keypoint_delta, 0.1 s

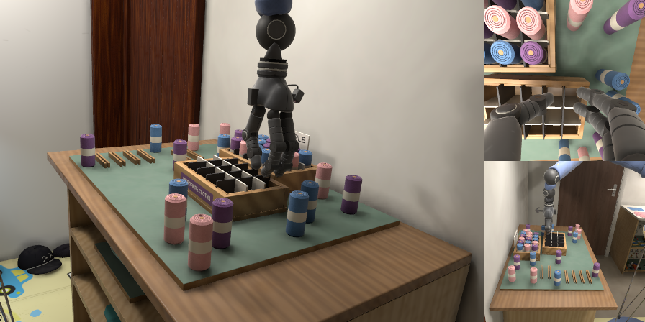R 66 236 811, 1 100 -6, 52 -5 -85, 37, tips 0 -30 177, 15 31 178, -15 28 178. Base. Camera 339, 2 28 96, 100 -8 0

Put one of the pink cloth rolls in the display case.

R489482471497500508499499492t500496500i500503499m500504500 B500500500
